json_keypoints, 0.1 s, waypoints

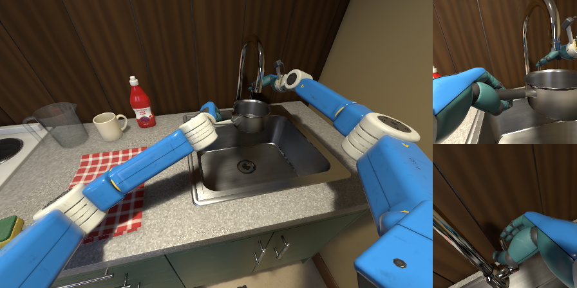R 850 -341 138, 48 74 -47, 81 -58 -7, 33, tips 15 23 124, 21 70 125, 4 71 125. L 635 -144 118, 41 -54 -73, -91 -18 -38, 0, tips 14 -41 123, 21 -48 124, 5 -47 122. Base. Head -12 41. Camera 138 -20 456, 74 -16 -66, -21 -98 0
{"right": {"points": [791.7, -429.7, 194.5, 828.2, -325.7, 140.1, 871.3, -356.2, 136.5], "thumb": [15.1, 22.9, 124.0], "index": [21.0, 70.5, 125.1], "middle": [4.2, 71.1, 124.9]}, "left": {"points": [584.9, -79.2, 205.7, 625.6, -145.4, 113.7, 643.8, -141.8, 121.3], "thumb": [14.4, -41.0, 122.8], "index": [21.0, -48.3, 124.4], "middle": [4.9, -47.2, 122.3]}, "base": [0.0, 0.0, 0.000], "head": [-0.209, 0.716]}

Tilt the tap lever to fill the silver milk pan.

{"right": {"points": [789.3, -431.2, 194.5, 826.2, -327.5, 140.1, 868.5, -357.4, 136.6], "thumb": [15.1, 24.9, 124.0], "index": [21.0, 68.5, 125.1], "middle": [4.2, 69.2, 124.9]}, "left": {"points": [582.8, -77.8, 206.9, 623.7, -145.0, 115.7, 641.8, -141.4, 123.3], "thumb": [21.4, -60.4, 115.3], "index": [18.6, -28.4, 114.4], "middle": [4.4, -44.8, 121.0]}, "base": [0.2, -0.4, 0.000], "head": [-0.207, 0.717]}
